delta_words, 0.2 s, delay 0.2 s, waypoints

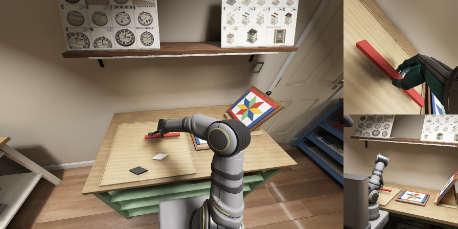R -60 588 498, 0 100 0, -12 0 99, 17, tips 13 24 104, 20 54 105, 5 54 105. Base. Camera 645, 0 64 77, 100 0 0

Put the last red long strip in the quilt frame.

R right 110 up 10 tipaway 0 close 14t501509498i499495499m500497499 B500499500
